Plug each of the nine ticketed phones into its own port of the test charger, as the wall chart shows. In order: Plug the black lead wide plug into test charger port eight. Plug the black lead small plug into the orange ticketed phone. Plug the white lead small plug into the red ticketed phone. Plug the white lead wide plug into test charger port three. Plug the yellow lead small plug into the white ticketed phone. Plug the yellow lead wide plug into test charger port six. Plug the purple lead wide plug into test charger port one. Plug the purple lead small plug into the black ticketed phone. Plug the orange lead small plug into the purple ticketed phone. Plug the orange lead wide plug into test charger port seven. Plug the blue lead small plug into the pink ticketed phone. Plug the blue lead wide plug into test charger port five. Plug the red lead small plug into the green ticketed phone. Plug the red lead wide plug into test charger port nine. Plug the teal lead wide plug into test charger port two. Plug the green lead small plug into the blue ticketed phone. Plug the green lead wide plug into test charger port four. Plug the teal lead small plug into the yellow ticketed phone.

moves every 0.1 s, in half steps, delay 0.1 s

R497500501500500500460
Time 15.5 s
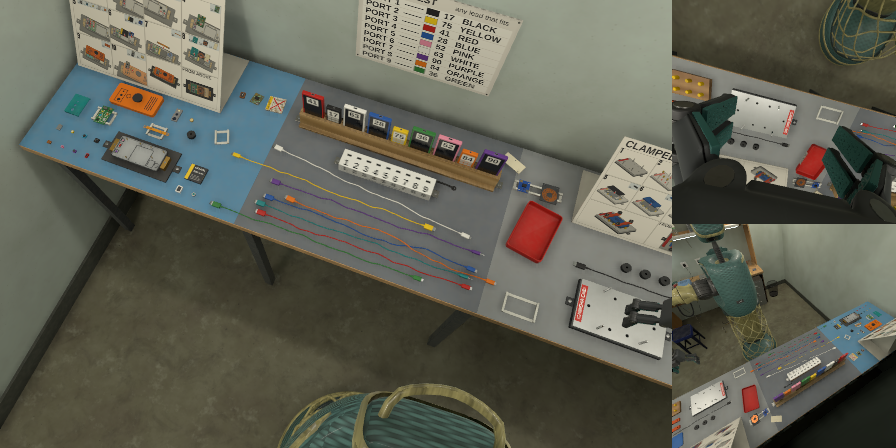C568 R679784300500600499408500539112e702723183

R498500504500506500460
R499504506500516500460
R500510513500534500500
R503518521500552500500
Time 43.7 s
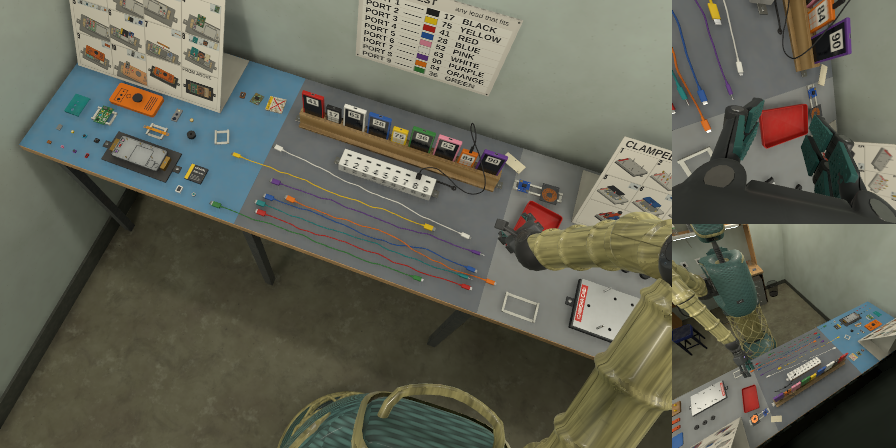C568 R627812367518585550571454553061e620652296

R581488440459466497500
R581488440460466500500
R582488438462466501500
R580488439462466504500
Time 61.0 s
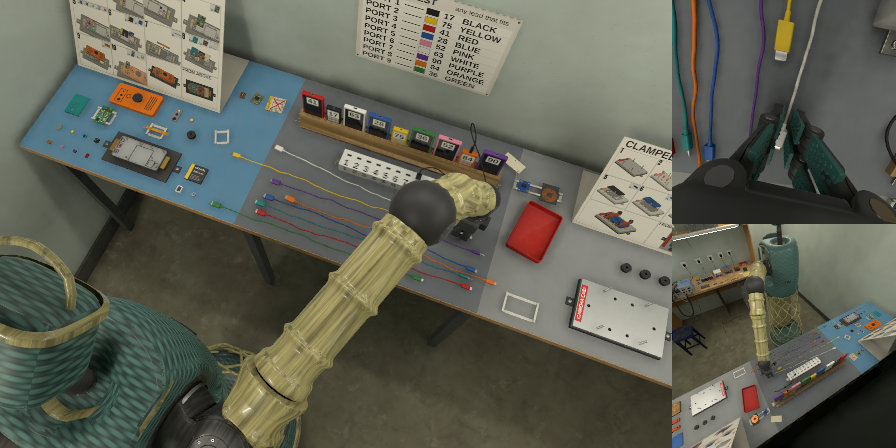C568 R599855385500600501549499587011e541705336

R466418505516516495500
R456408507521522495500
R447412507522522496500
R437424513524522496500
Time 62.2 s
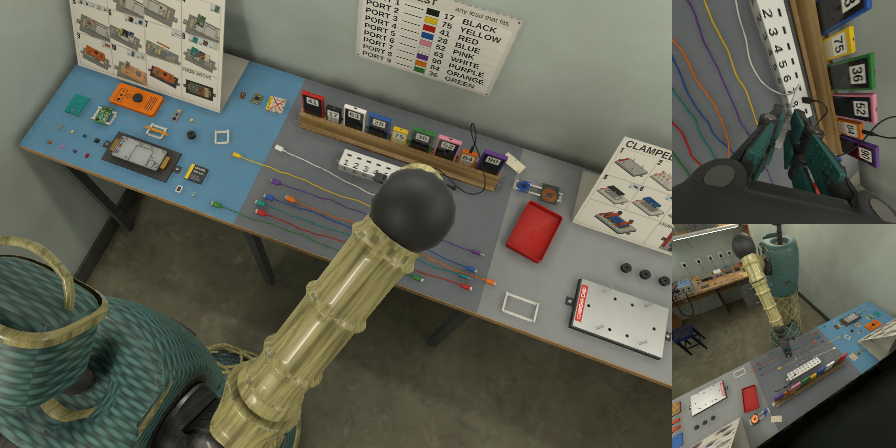C568 R551820401520586548580458543011e530664319

R394476543529518505500e528518489
R394476541530518504500
R394476541530516504500
R394474541530514506500
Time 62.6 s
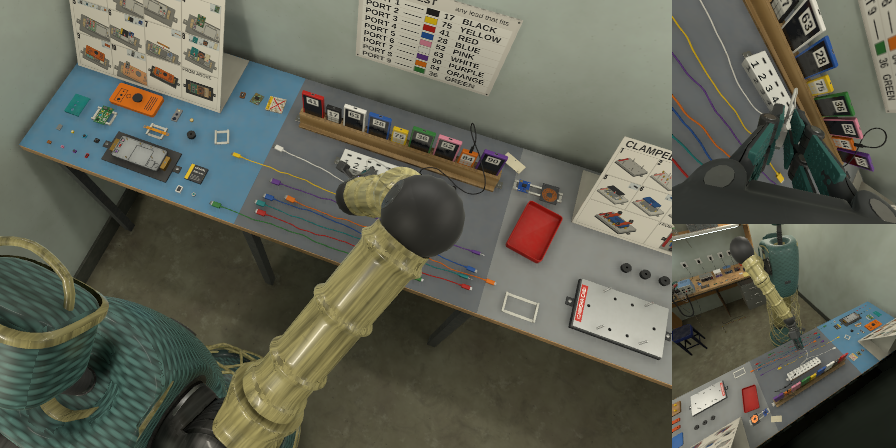C568 R527815410525574562586453521011e534667318

R394476541531514509500e508542529
R396476542532514507500
R394478543530512506500
R397478545531512509500
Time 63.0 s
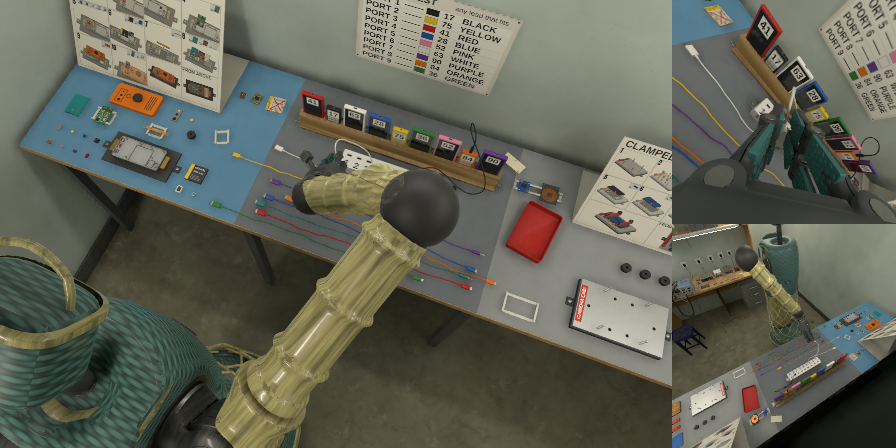C568 R504809419529560574590456501011e534674325

R412478555533512510500e477550555
R432478569533510510500e472552555
R458480589533510510500
R483482601533510510500
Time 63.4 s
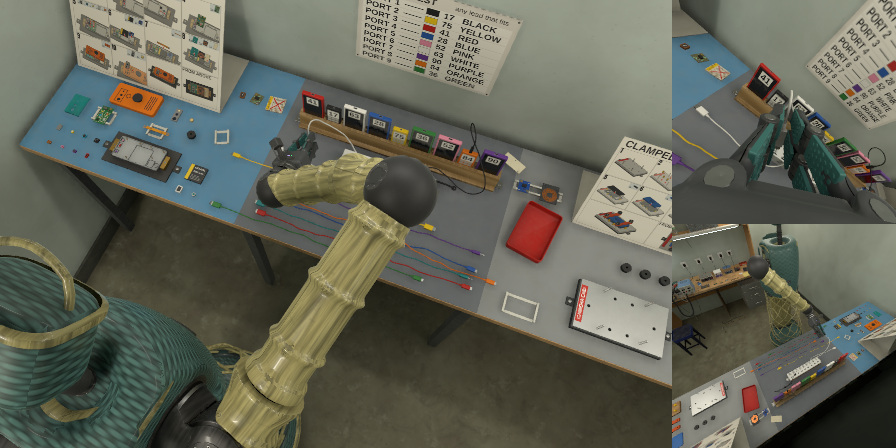C568 R488804430532546583592463485011e529684336

R499484609535506511500
R505484612537506512500e493572537
R505488612537506512500e485574539
R503494611537504512500e486582538
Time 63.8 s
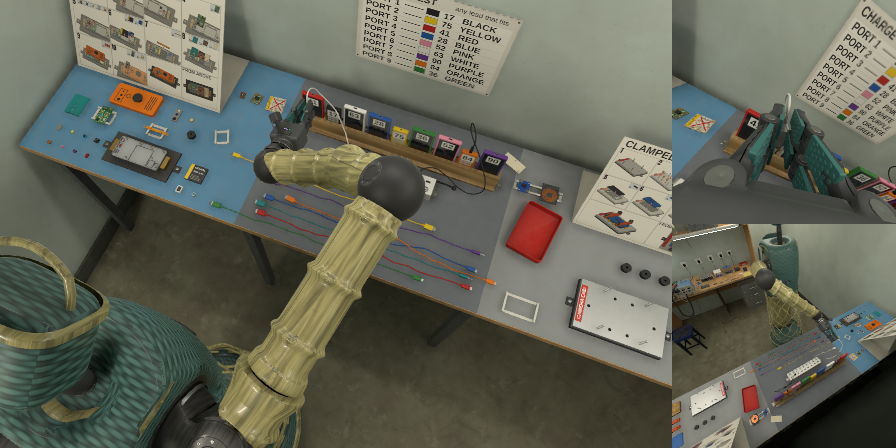C568 R486800453536527590593477470011e527699345

R506510604537502512500e484592537
R512524589534500512500e483596534
R510534561525500508500
R505538536516500504500
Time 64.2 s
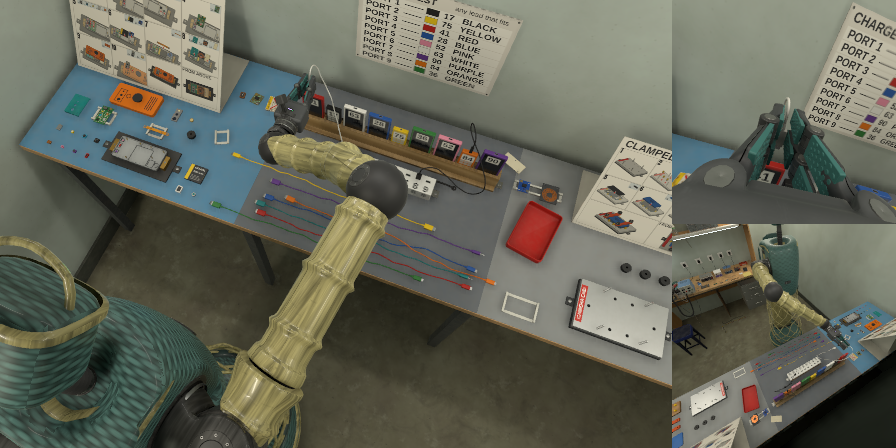C568 R487802477537504593593497463011e523718353

R498530517508498502500
R500520504
R502510501
hold
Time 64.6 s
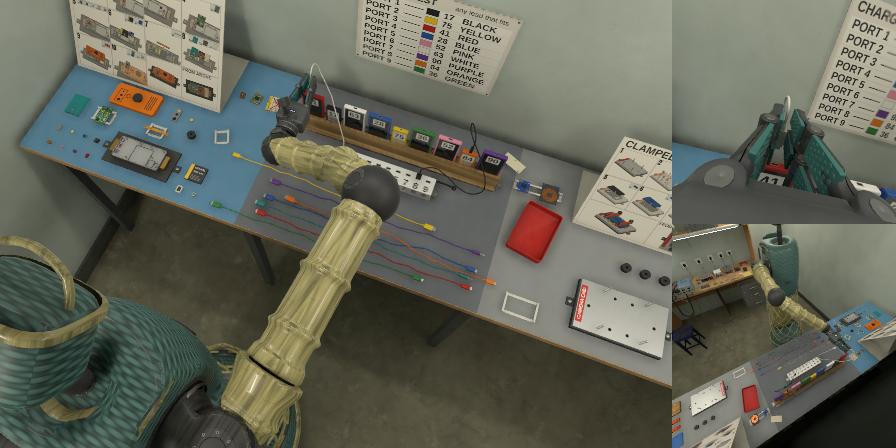C568 R487807480537500593593500463011e521728356

hold
hold
hold
hold
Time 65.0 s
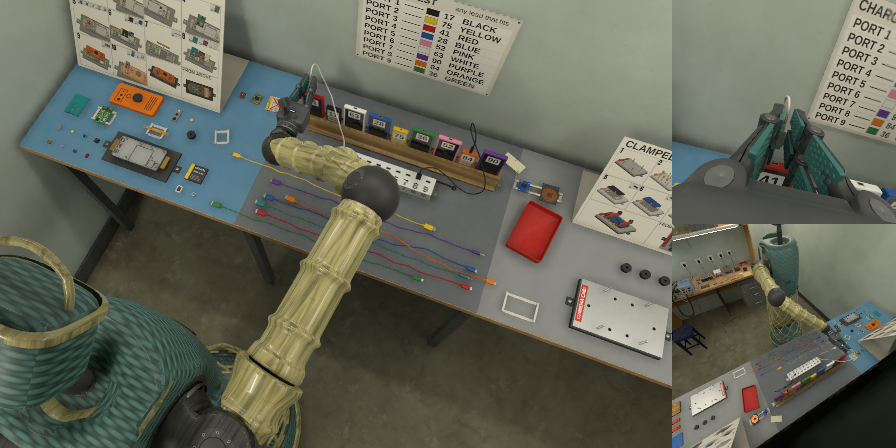C568 R487808481536500593593500464011e521728356

R501500498
hold
hold
R503506499
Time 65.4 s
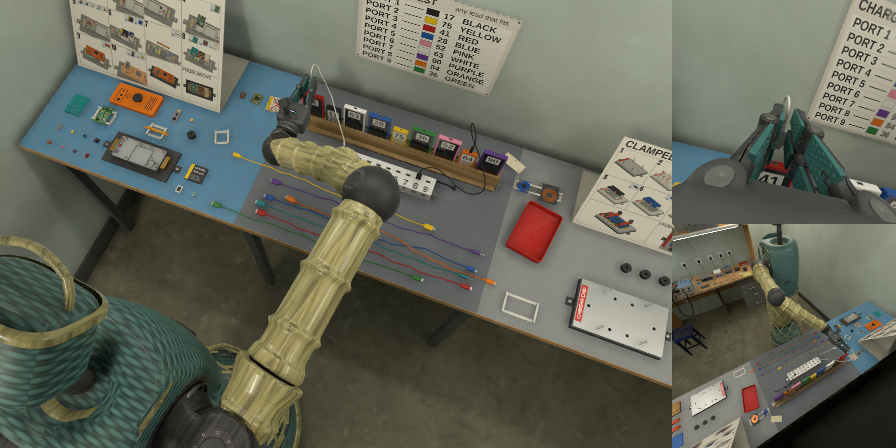C568 R488808480536500593593500464011e521728356

R504514497
R504520497
R503524499
R498520499
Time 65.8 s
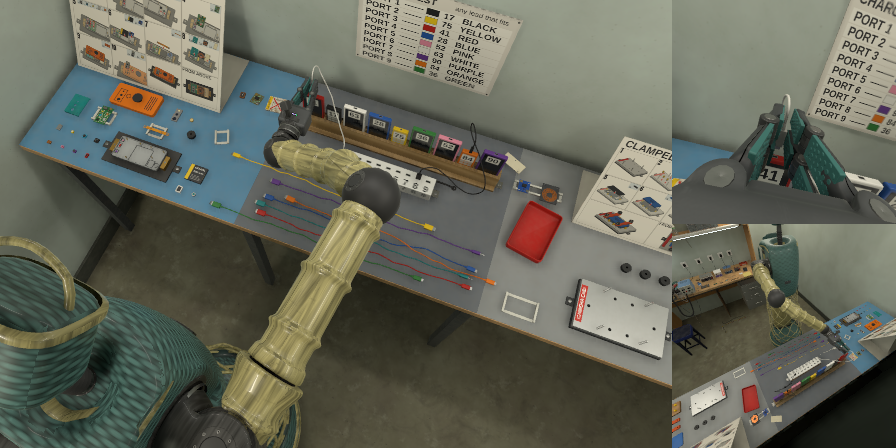C568 R488811480536500593593500464011e522730356

R497512501
R498508499
R498508499
R500510500
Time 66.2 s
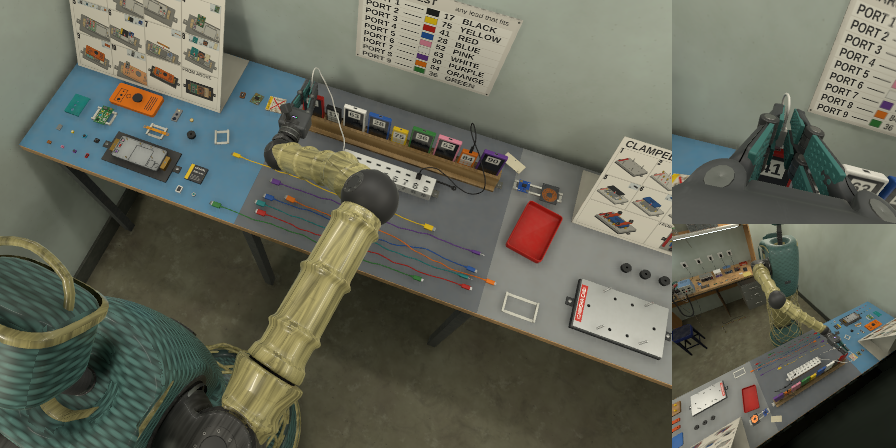C568 R488814480536500593593500464011e521733356

R500514500497500501500
R500518500
R498522499
R498520499495500502500
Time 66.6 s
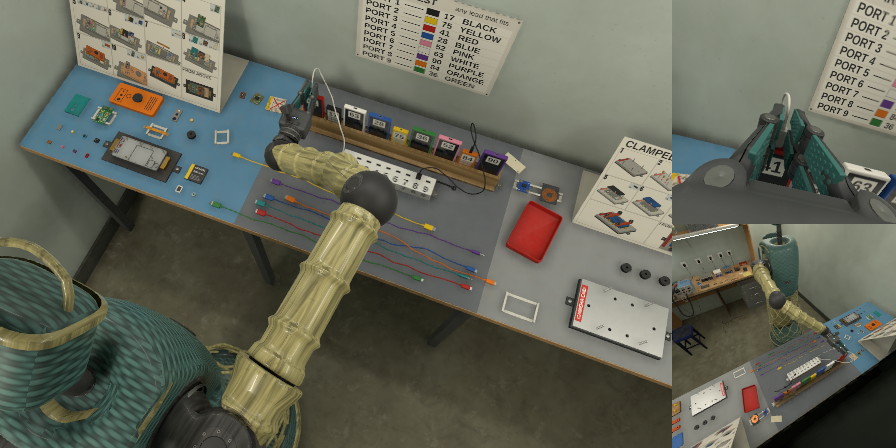C568 R488815480537500593593500463011e521734356

R498514499
R498510499497500501500
R498504499500500500500
R498502499
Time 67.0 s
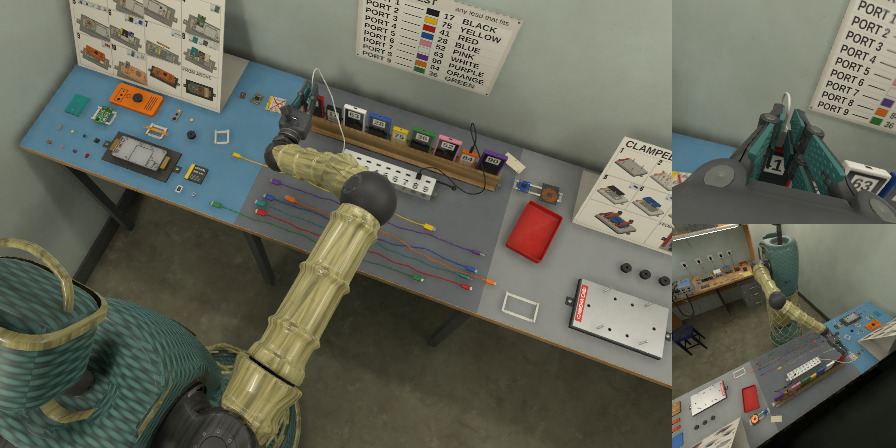C568 R488816480537500593593500463011e521735356

hold
hold
hold
hold
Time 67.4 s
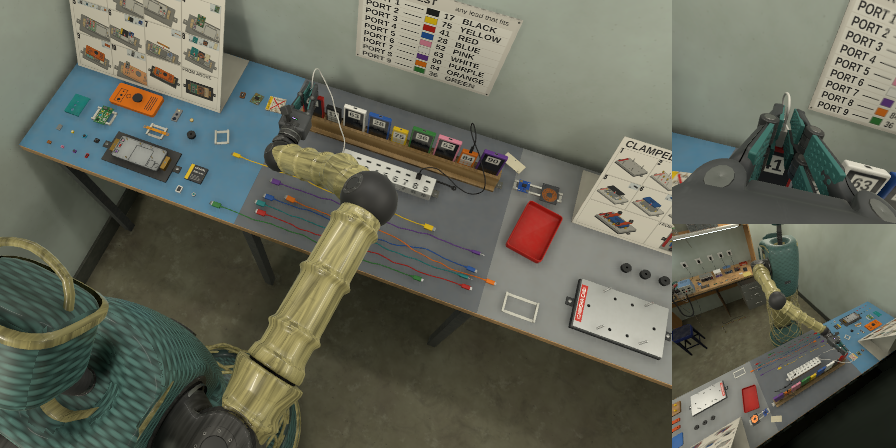C568 R488816480537500593593500463011e521735356

hold
hold
hold
hold
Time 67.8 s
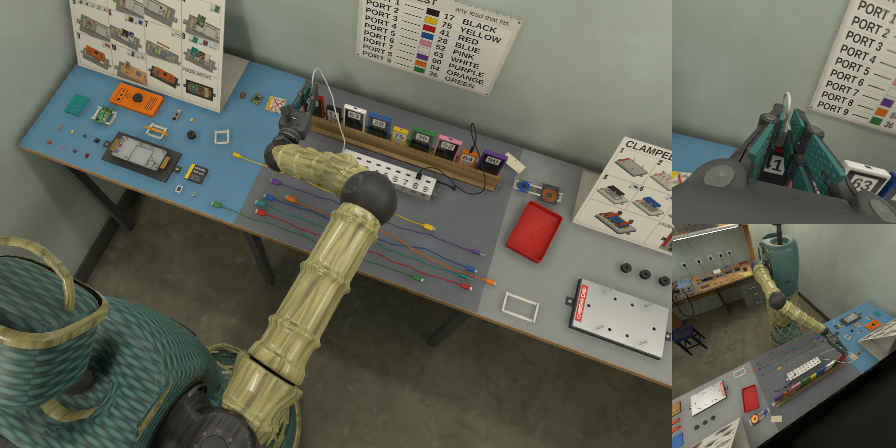C568 R488816480537500593593500463011e521734356

hold
R500502500500500500511
hold
hold
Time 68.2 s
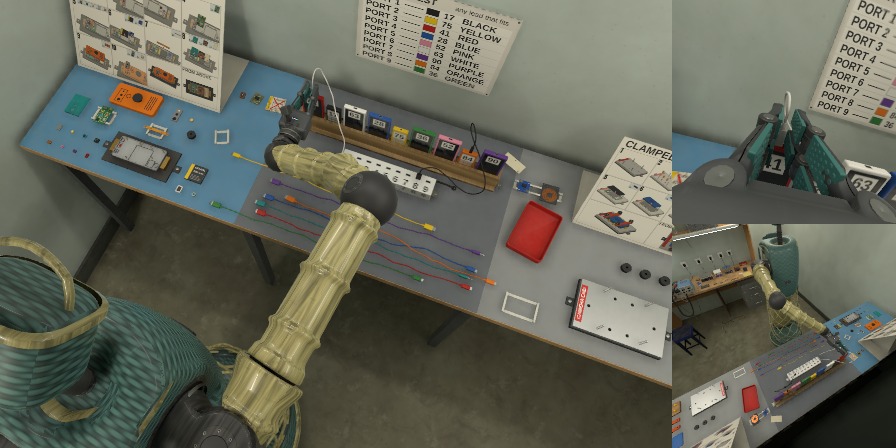C568 R488816480537500593593500463020e521735356

hold
R499498497
R498498495
R495498488
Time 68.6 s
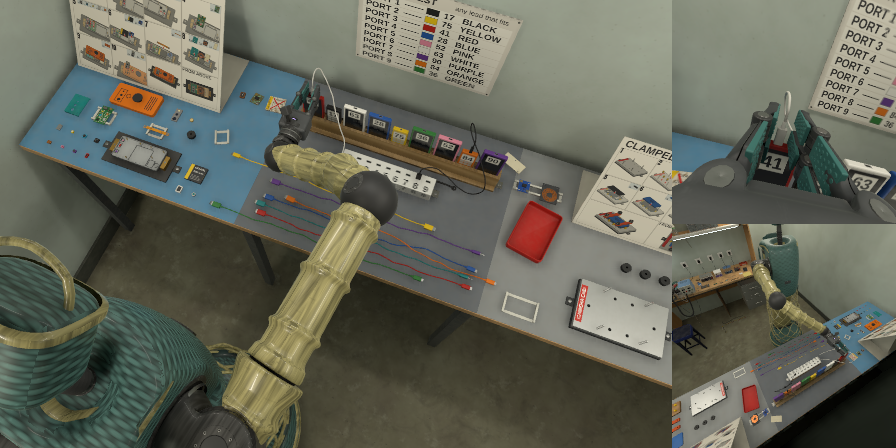C568 R488816480537500593593500463023e521735356

R490494475499500502500e504484497
R485492463498500504500
R479494461496502513500
R479502467492504525500
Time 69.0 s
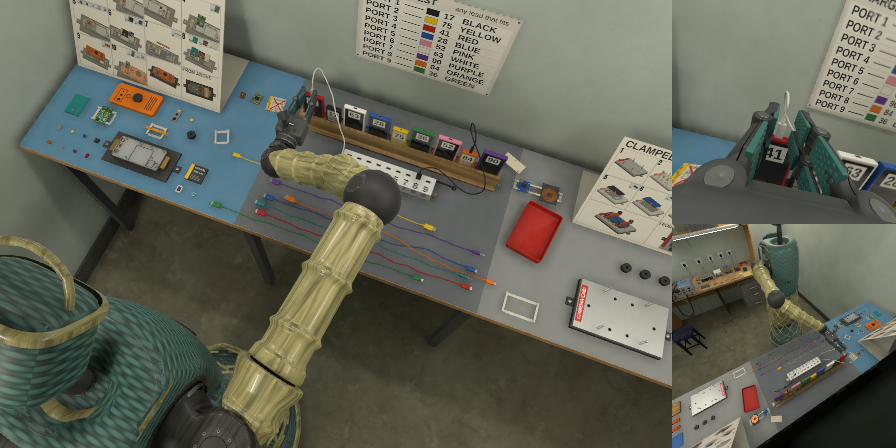C568 R485815473537502593593502463023e522732355

R481510479489506535500
R484520487485508544500
R486522493483508547500
R485522495484508550500
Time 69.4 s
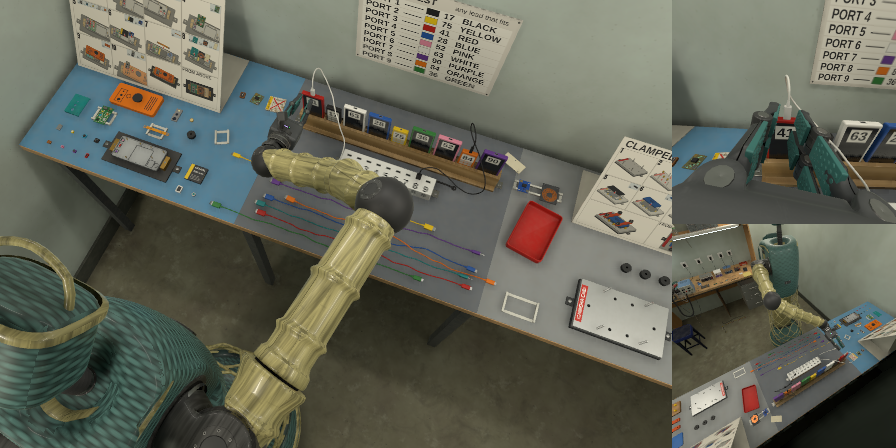C568 R482817469539519590588521458023e528732352

R487522494484512550500e524512483
R487522494481514547500
R486522493482518545500
R486522493482522545500
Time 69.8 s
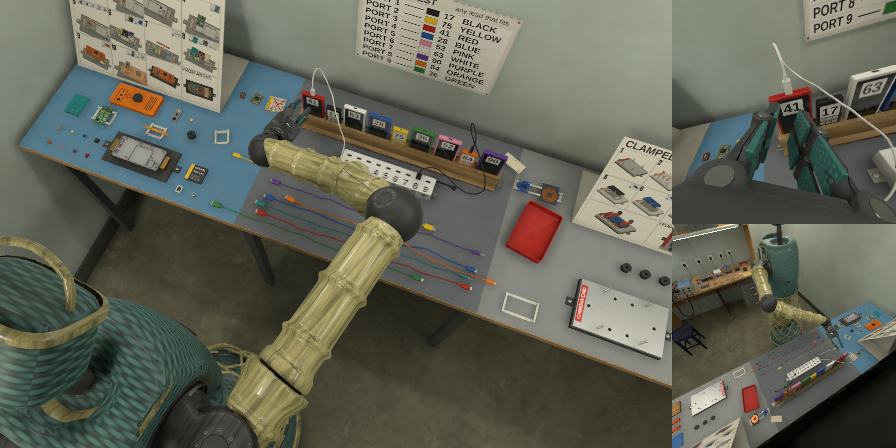C568 R479823468534547581568547444023e533736348

R486522493480522544500
R486520493480522544539
R486522493479526541500
R486520493479528538500
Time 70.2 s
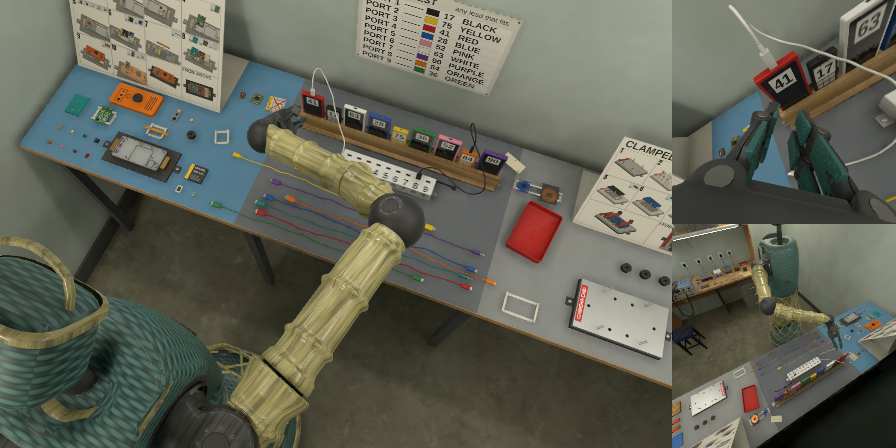C568 R476827466529566569543556429024e535741347

R483522494478530536500
R485522495477532533500
R483520494477534533500
R486520493477534533500
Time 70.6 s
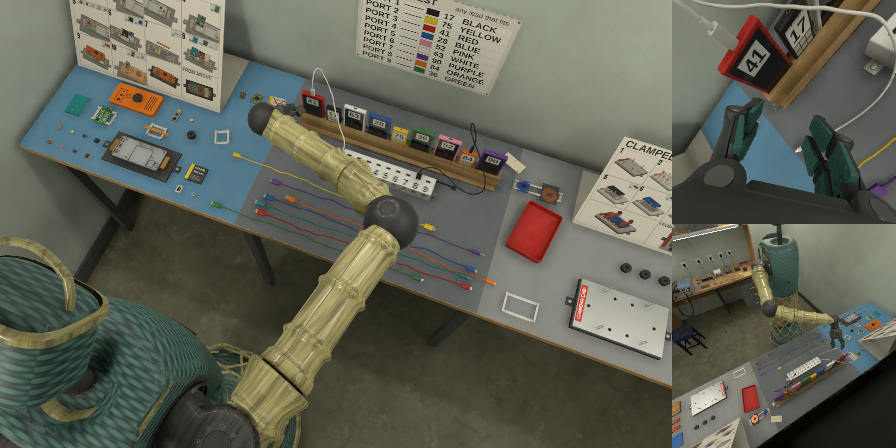C568 R472833464521585547504548412062e533747348

R484520492477536529500
R484522492474536525500
R483522494473538522500
R486522493471540521500
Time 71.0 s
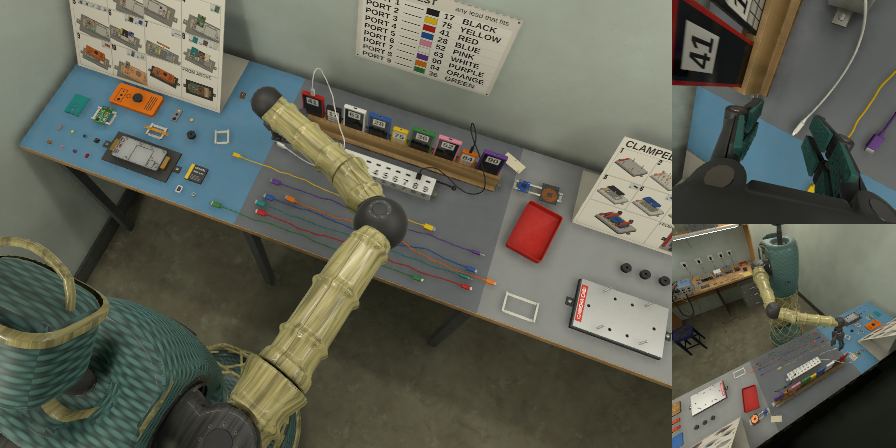C568 R469837463512596525470528409062e528754351

R487518494473536518500
R488516492476532517500
R489512495482526513500
R492508498487516507500
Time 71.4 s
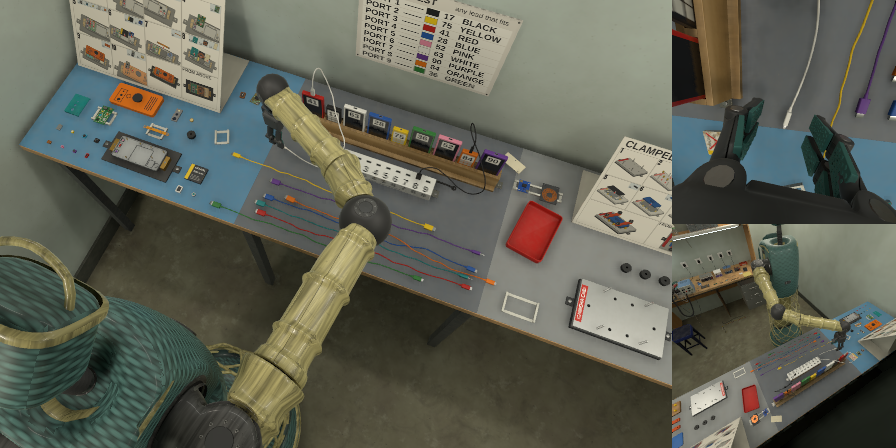C568 R466841461502600504444504417062e520760355

R496504498
hold
R500500500500500500500
hold
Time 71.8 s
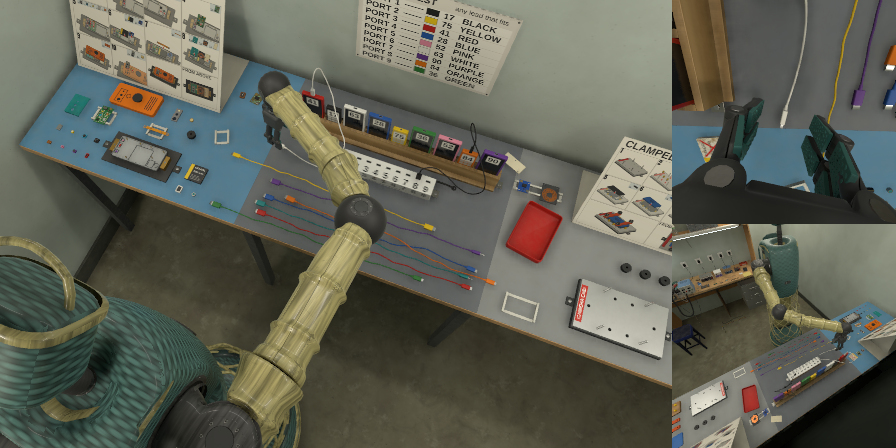C568 R465842461500600500440500420062e518762356

R498502499503500499460
R496512491513498491460
R494524481524496483460
R494532477529494479472
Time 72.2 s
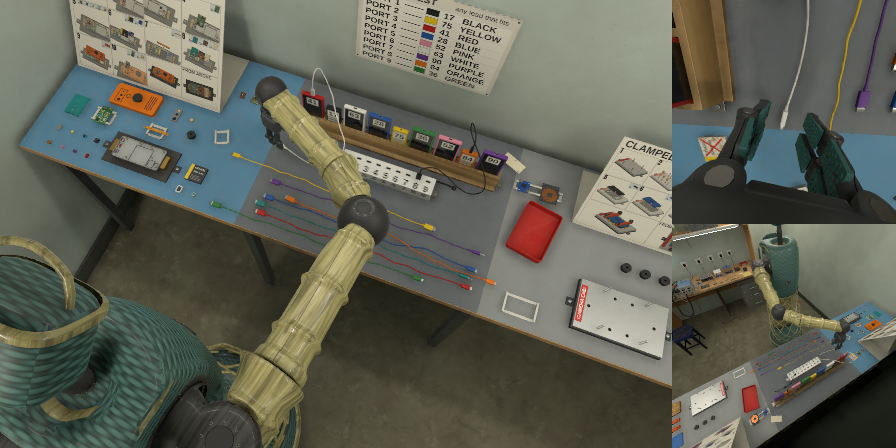C568 R465845460505600507441508419033e520761355

R495534475531494478500e532516476
R495534479528494480500e529564465
R496530487520496487500e514588467
R499526493511498492500e501578476
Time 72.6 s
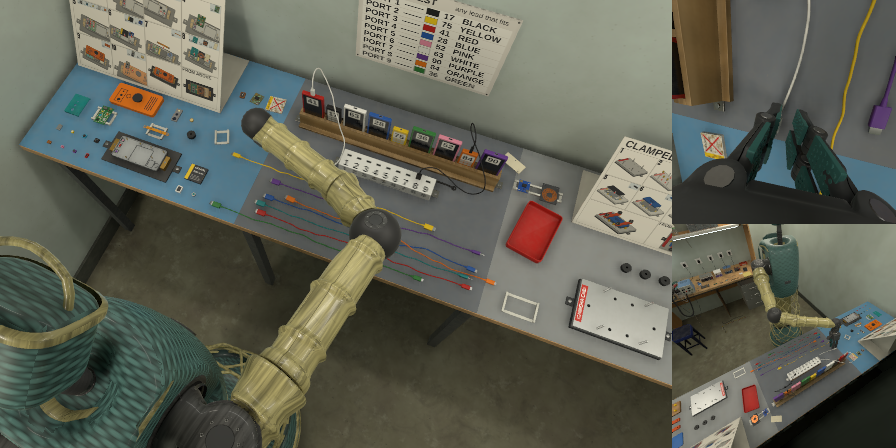C568 R464851455518595526448532421018e526767350

R499522497e496550485
R498516499e496530491
R500506500
R501500503
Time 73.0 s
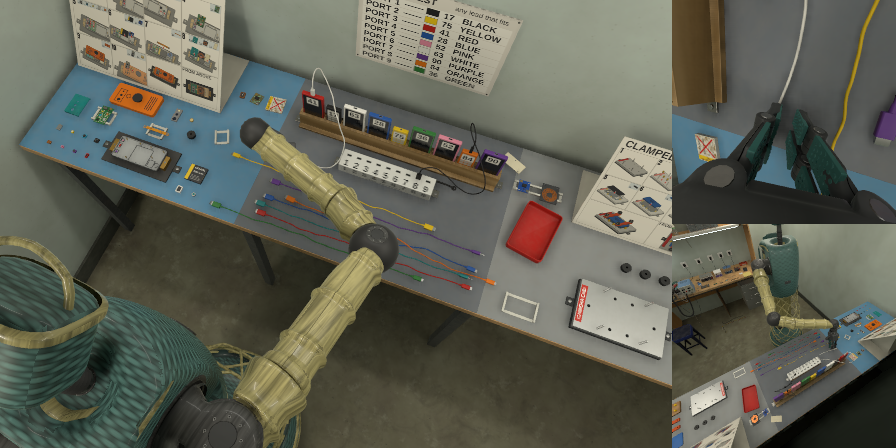C568 R463856454521593531450537422018e526779346

R505498507
R508498511
R506500514
R506502514496500503500
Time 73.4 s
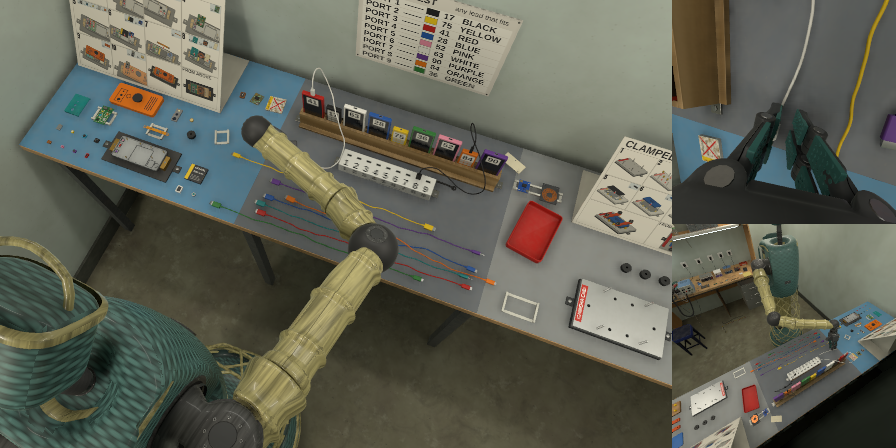C568 R465855456521593531450537422018e526779346

R507504513488500510500
R507508513482500513500
R508512511480500513500
R505510507481500511500
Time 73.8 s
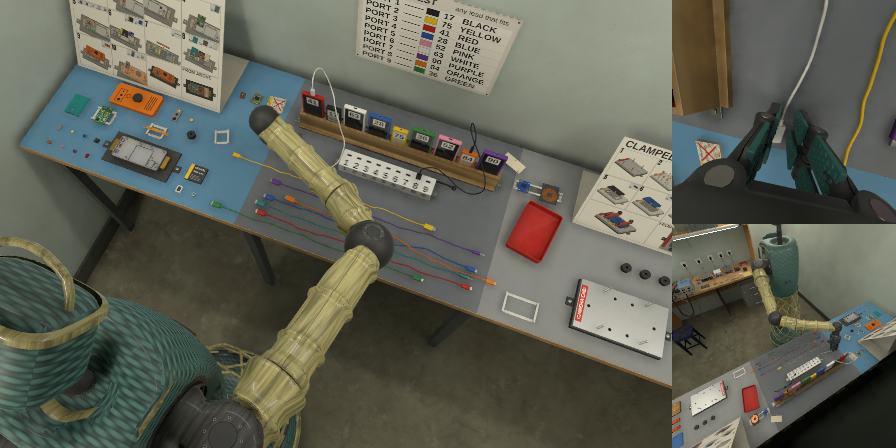C568 R466856459514596522447526419019e524779348

R503504504
R504494506
R508494511
R512500513497500501500
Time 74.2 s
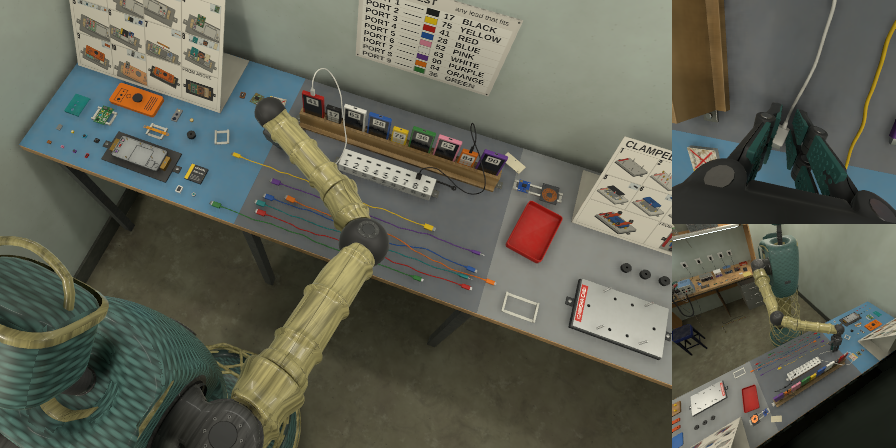C568 R467856461510598516446519418018e521779349

R509506509495500502500
R504510504496500503500
hold
R504512504494502504496
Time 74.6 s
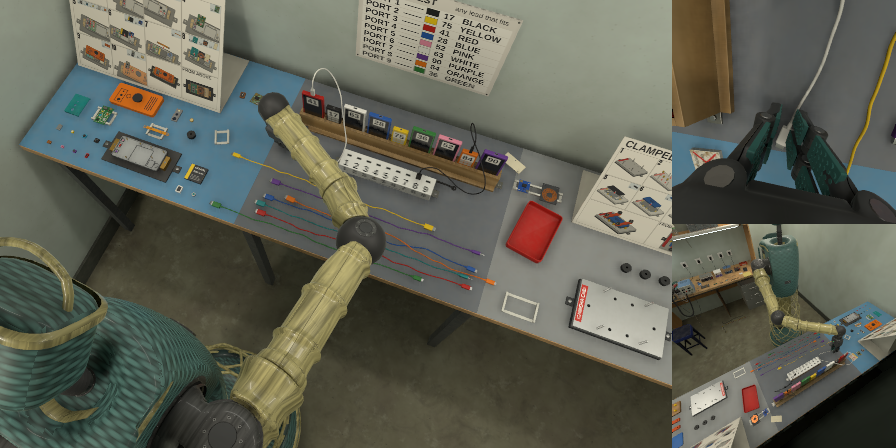C568 R468856462508599513446516417018e519779350

R504518504484502510500
R505522507479500512500
R505524507481500511500
R504524504490500506500
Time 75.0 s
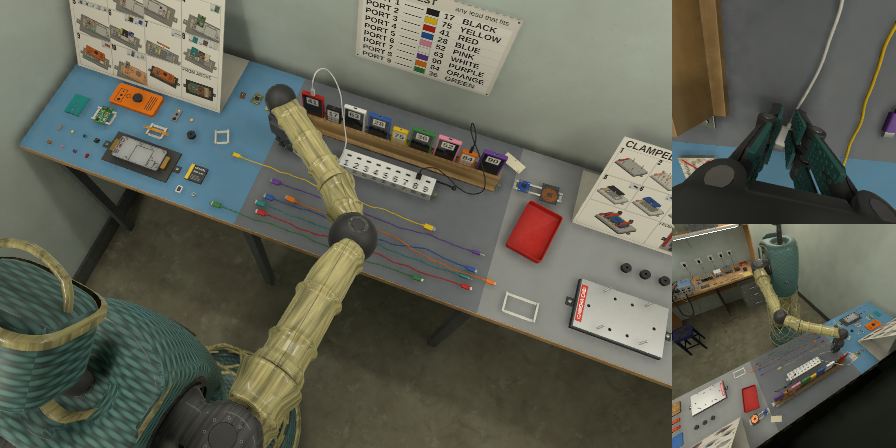C568 R469856463500600501446500416015e514779353

R504524502501502498500
R501522503505502494485
R501520503
R501518503
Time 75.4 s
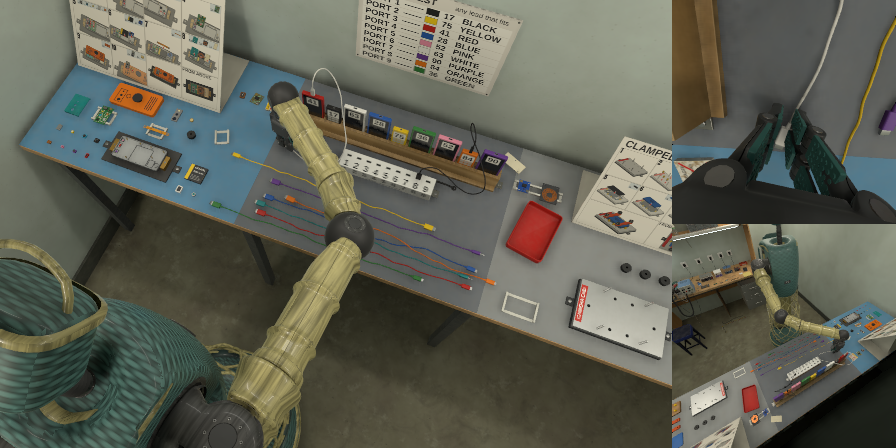C568 R469856463499600499445498416011e512779354

hold
hold
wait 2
R503510504
R501504503501500498540
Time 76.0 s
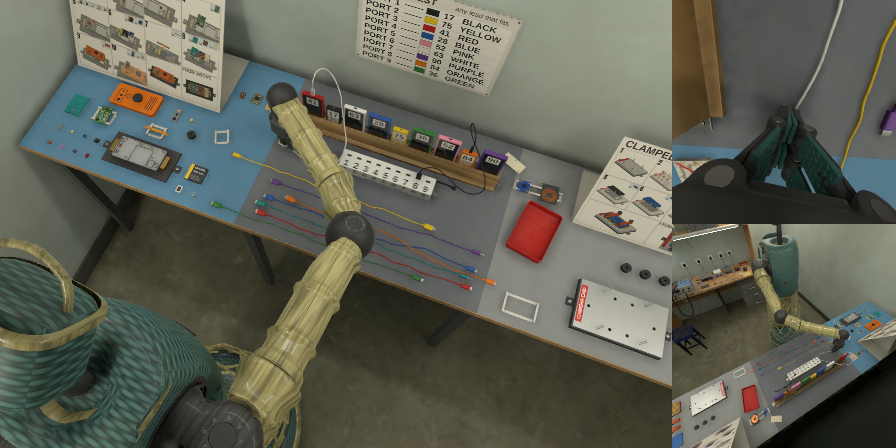C568 R468857463499600499445499416000e513779354

R499490502501500498540
R496476498500500500540
R491460496502500501537
R488450496
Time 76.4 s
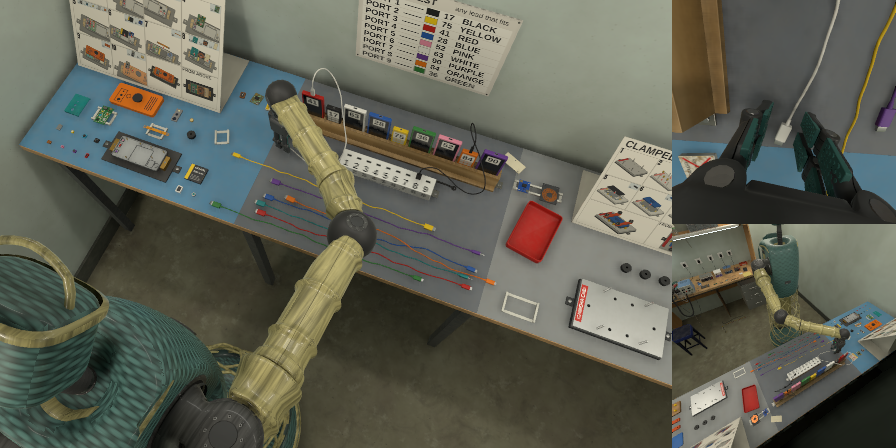C568 R468853463500600500445499416040e514778354

R491458500
R493472501
R496486500498500499500
R498494499
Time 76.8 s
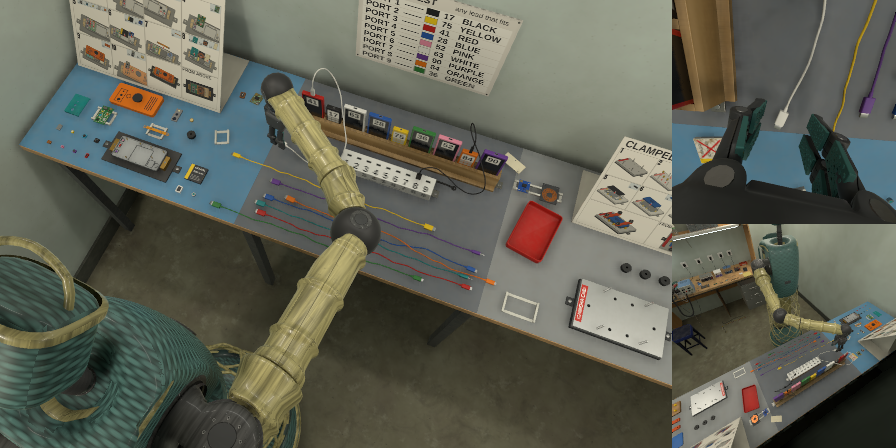C568 R466845462500600500445500416055e516774354

hold
hold
R498508499500504500470
R501516498500506500500
R504524496500510500500
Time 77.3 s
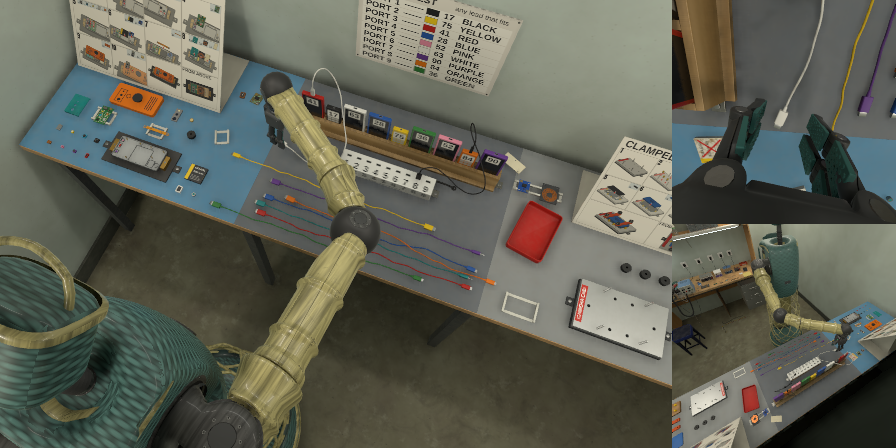C568 R466845462500600500444500417051e515774354

R505530494500514500500
R504536496500512500500
R504536497500508500500
R501532498500506500500
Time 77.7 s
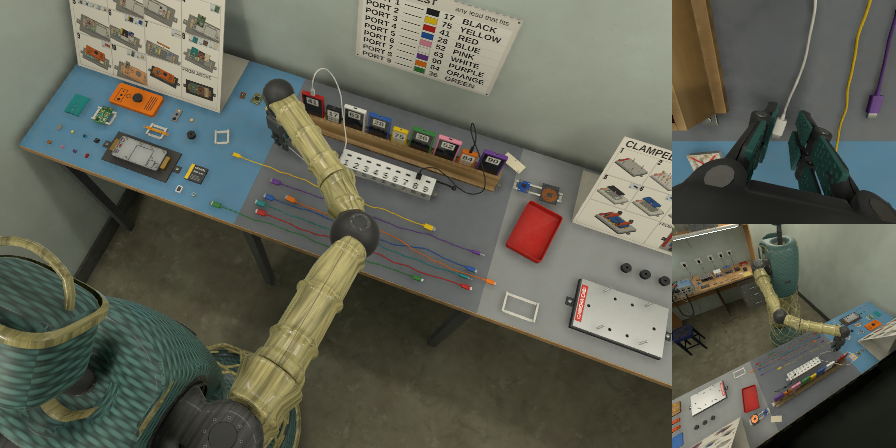C568 R467852461500600500437500422025e515777353

R498528499
R498520499
R503512499
hold
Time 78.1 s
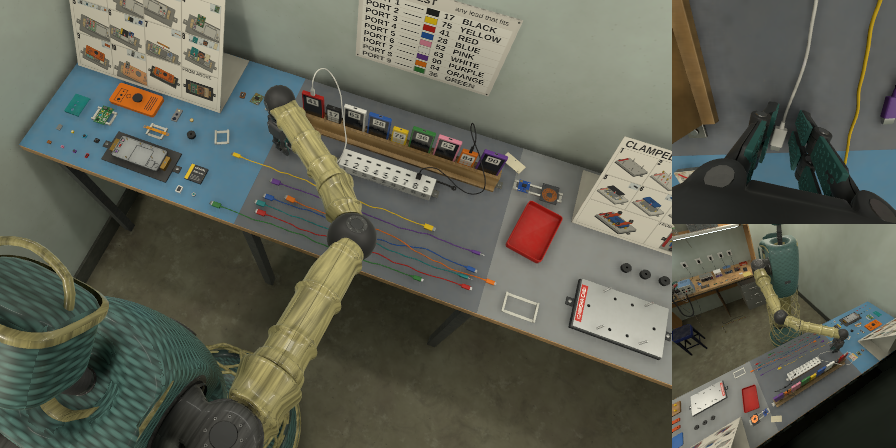C568 R467858461500600499435500424025e514780353

hold
R504504502500500500490
R505504503500500500490
R504504502502500501490
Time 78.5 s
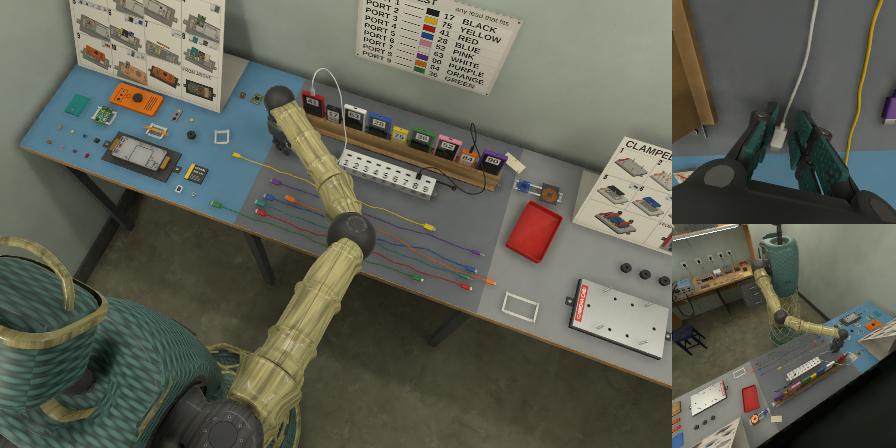C568 R467858461500600499435500424024e513780353

R502504501502500501492
R502504501500500500492
R500504500500500500492
hold
